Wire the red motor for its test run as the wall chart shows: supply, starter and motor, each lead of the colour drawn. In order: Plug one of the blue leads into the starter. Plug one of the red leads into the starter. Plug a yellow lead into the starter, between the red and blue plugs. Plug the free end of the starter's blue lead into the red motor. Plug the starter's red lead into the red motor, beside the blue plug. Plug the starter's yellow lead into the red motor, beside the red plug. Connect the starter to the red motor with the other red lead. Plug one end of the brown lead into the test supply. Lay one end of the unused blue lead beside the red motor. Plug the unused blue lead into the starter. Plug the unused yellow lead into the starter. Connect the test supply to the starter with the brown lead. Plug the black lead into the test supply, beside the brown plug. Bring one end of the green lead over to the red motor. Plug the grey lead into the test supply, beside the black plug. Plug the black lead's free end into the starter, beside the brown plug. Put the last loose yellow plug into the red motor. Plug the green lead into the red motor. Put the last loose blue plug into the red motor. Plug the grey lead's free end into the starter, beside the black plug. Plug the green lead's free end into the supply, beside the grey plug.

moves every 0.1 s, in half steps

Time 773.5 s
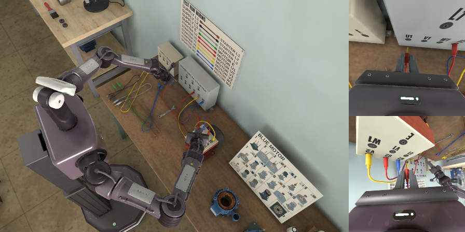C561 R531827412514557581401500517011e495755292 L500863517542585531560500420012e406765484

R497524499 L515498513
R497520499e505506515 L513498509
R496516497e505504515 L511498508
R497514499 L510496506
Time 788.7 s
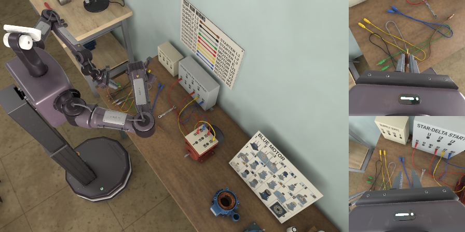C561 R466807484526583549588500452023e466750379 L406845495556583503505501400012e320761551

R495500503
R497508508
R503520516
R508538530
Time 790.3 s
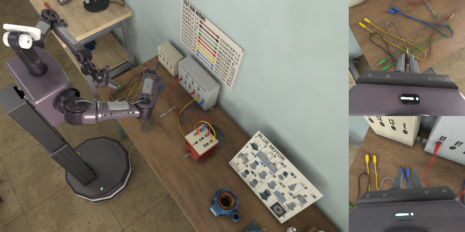C561 R474858518526583549589499454023e460772412 L406845496556583503505500400012e320761551

R504548518
R503534512
R504518507
R501508502
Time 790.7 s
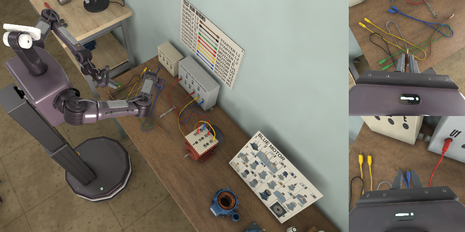C561 R476867521526583549589499454023e457777417 L406845496556583503505500400012e320761551

hold
hold
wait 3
R501496497
hold
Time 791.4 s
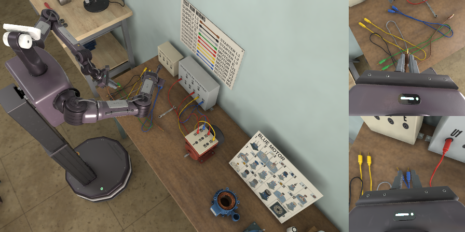C561 R476867521526583549589499454023e456777417 L406845496556583503505500400012e320761551

hold
hold
R499506494497500499500
R497514490492500497500
R496524487488502495500
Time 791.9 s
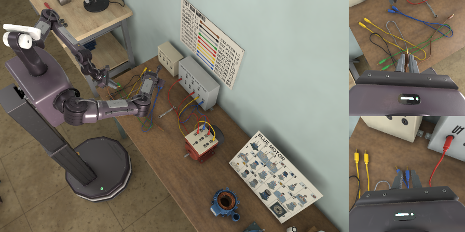C561 R476869520528585546589496454023e456777418 L406845496556583503505500400012e320761551

R495530485486504494500
R495536485487504495500
R495534485489504496500e481510529
R496528482491502500500
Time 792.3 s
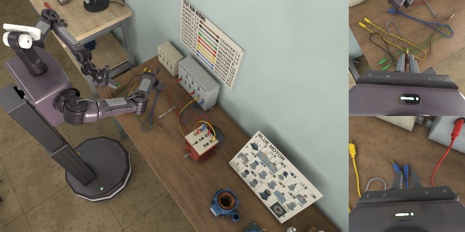C561 R475877517531588537587489452023e452780423 L406845496556583503505500400012e320761551

R497516479494500501500
R494510470495500503500
R495508462493500504500
R497504457491500504500
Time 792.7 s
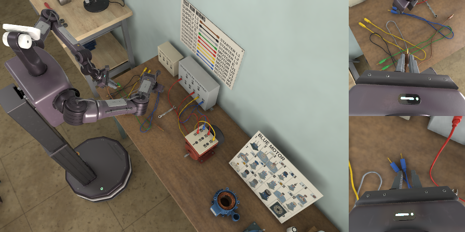C561 R474877512530589534587489452022e453780422 L405845496556583503505500400012e320761551

R493504454491500504500
R496516455491500504500
R499496467493502504500
R494488465493502504500
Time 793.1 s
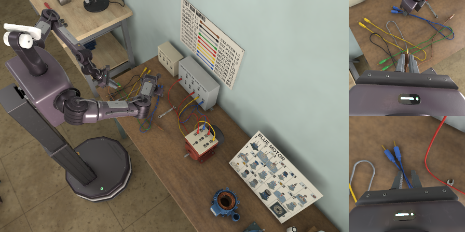C561 R473880503527593526587489452023e455779417 L406845496556583503505500400012e320761551

R493480472
R497476490503498501500
R503478510507498501500
R506484535513498500500e501494511
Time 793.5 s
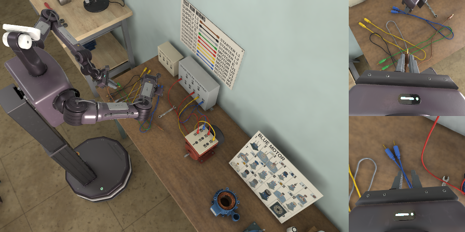C561 R473875503526592530588491453023e458778413 L405845496556583503505500400012e320761551

R508490552518498500500
R509494560521498498500
R508498561523496497500
R509506549520498499500
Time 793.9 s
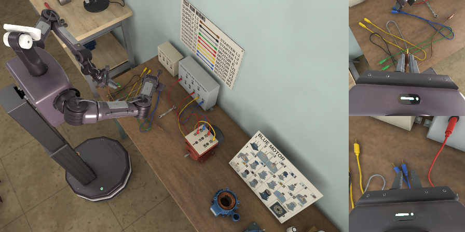C561 R476875516526586544589497454023e456779417 L406845496556583503505500400012e320761551

R504514536515498499500
R502516521511498499500
R500516509
R498516501
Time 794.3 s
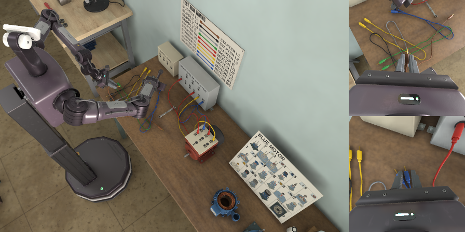C561 R477877520526583550589500454023e454782419 L406845496556583503505500400012e320761551

R498520501500500500500
hold
hold
hold
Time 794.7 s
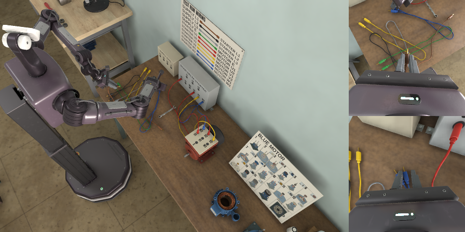C561 R478877520526582551589501454023e453782419 L406845495556583503505500400012e320761551

R488518499
hold
hold
R489496501497498499493
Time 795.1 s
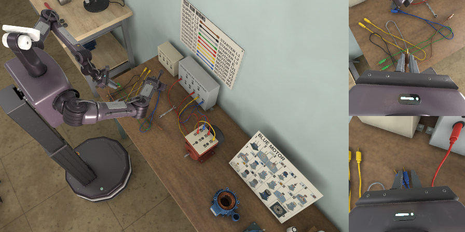C561 R477877520526582551589501454023e453782419 L406845495556583503505500400012e320761551

R490474503e508482503
R504454518
R509448527500502500500
R503466516
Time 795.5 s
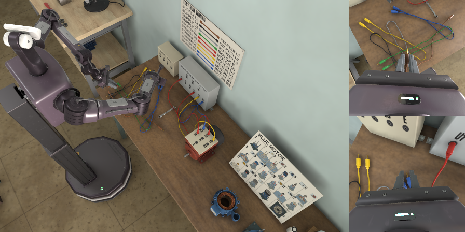C561 R478869525526583550589500454016e455778421 L406845496556583503505500400012e320761551

R501486502
hold
hold
hold
hold
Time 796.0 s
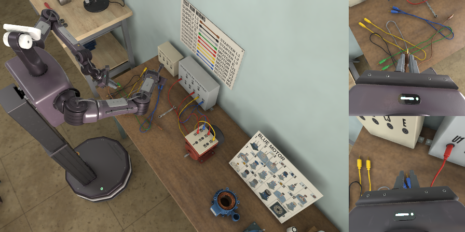C561 R478868525526583550589500454016e455778421 L406845496556583503505500400012e320761551

hold
hold
R497510499496492502500
R498522501491486504500
R499530503488484503500
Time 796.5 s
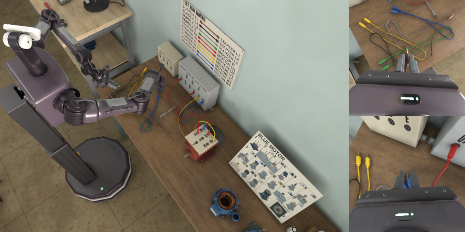C561 R478871525522585548591500459016e453778424 L406845496556583503505500400012e320761551

R499534503488482503500
R497532499493488504500
R497526499
R498520496500500500500
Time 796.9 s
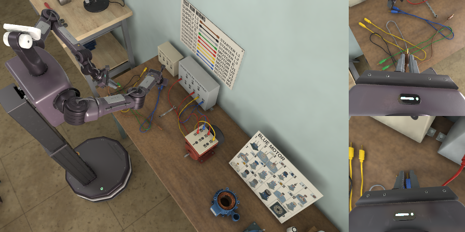C561 R478878526516588545594500467016e448780431 L406845496556583503505500400012e320761551

R498512496
R500504496
hold
hold
R498498496500500500484
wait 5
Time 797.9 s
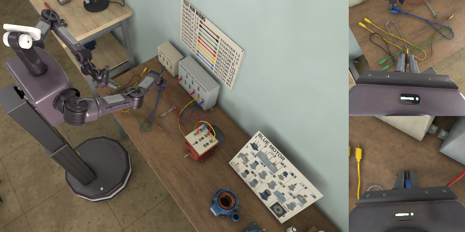C561 R478880526516588545594500467016e447781432 L406845496556583503505500400012e320761551

hold
hold
hold
hold
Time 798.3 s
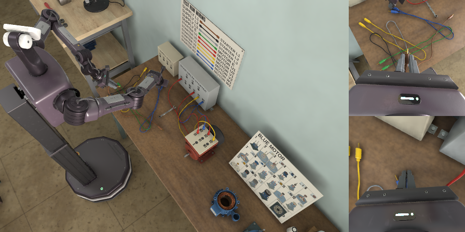C561 R478880526516588545594500467002e447781432 L406845496556583503505500400012e320761551

hold
R498490496
R498478496
R501460493500502500500
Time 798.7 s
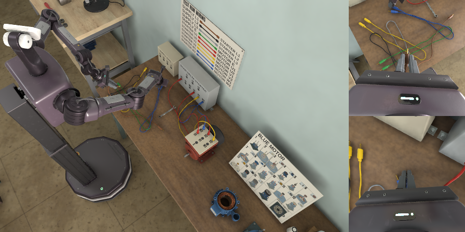C561 R478878526516588545594500467002e448780430 L406845496556583503505500400012e320761551

R499446485500506500500
R501436466498516501500e538468459
R501428448498526501500e541464447
R501424435500534500500e538470437
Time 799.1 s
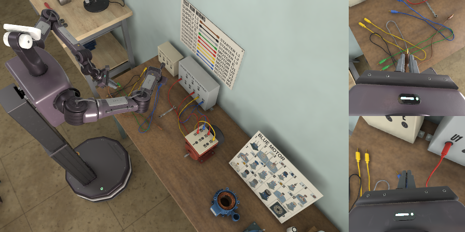C561 R478864520521588542590500456002e457774420 L406845496556583503505500400012e320761551

R502422428500538500500e531476436
R501422426502538499500e524478444
R501428433501536497500e517478454
R501444448501528497500
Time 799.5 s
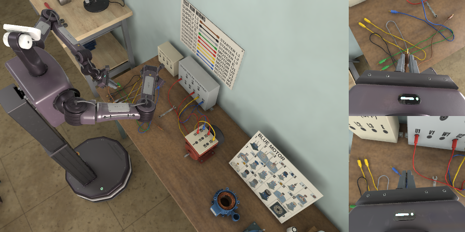C561 R479848504533587536574500433002e463768406 L406845496556583503505500400012e320761551

R501464466502520499500
R500484482500510500500
R499494494
hold
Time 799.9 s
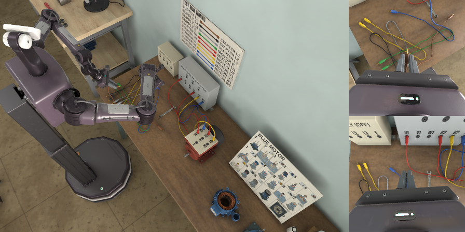C561 R479843500537587533568500426002e464767403 L406845496556583503505500400012e320761551

hold
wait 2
R496500497
R495500498
hold
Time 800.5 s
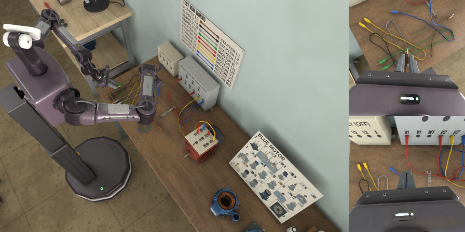C561 R479843500537587533568500426002e464767403 L406845496556583503505500400012e320761551

hold
hold
Re496514502
Re489538496
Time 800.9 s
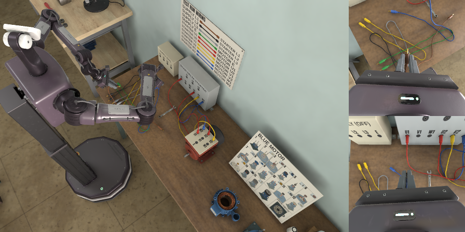C561 R478843500537587533568500426002e463768403 L406845496556583503505500400012e320761551

R499498498e481558494
Re477562494
Re471564496
Re468564498
